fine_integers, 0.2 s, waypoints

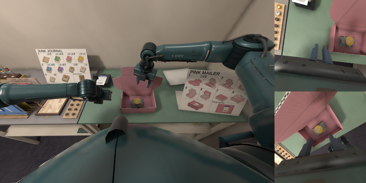R 480 -108 233, 12 4 -99, -54 -84 -10, 55. L 454 122 181, 46 -7 -89, -21 -98 -3, 15. Base. Head -9 50. Camera 105 -12 627, 63 -10 -77, -16 -99 0
47995,-10848,23346,-29428,8644,-1582,5543,45355,12204,18054,30100,-3376,7393,1536,0,0,0,-1589,8767

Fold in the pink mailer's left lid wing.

49750,-11426,27526,-29539,4859,-2623,5543,46524,11633,19169,29089,-7250,6805,1535,3,1,-1,-1602,8765
